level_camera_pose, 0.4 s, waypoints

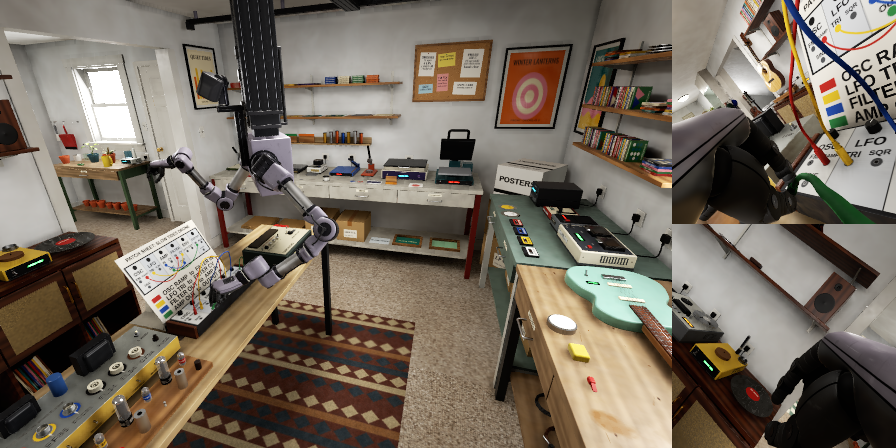R -993 420 1703, -48 87 4, -87 -48 -3, 7, tips 15 31 124, 22 62 125, 5 44 74, -11 40 66, -27 38 60. L -501 765 1054, -42 88 -21, 76 47 45, 0, tips 11 -38 124, 21 -54 126, 5 -45 63, -12 -43 56, -28 -40 51. Base. Camera 1678, -1 38 92, 100 3 0
R252605676452587504413452497007t500500500i500500500m500500500r500500500l500500500 L375691514458588479576547545000t500500500i500500500m500500500r500500500l500500500 B500500500

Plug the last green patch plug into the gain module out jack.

Rl500500499 L376690519462592500570529565000t506480493i499519491r500501501
